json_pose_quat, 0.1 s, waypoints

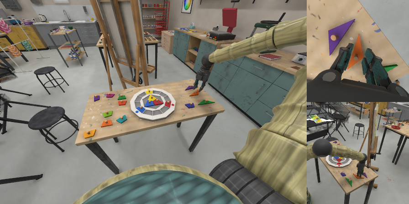R 650 -632 853, 0 0 -100, -92 -39 0, 36. Base. Head -21 43. Camera 127 -31 1349, 68 -26 -68, -36 -93 0
{"arm": {"position": [0.650, -0.632, 0.853], "rotation": [0.002, 0.833, -0.554, 0.000], "gripper": 0.036}, "base": [0.000, 0.000, 0.000], "head": [-0.366, 0.751]}

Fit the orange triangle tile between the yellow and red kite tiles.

{"arm": {"position": [0.651, -0.631, 0.834], "rotation": [0.002, 0.837, -0.548, 0.001]}, "head": [-0.365, 0.751]}
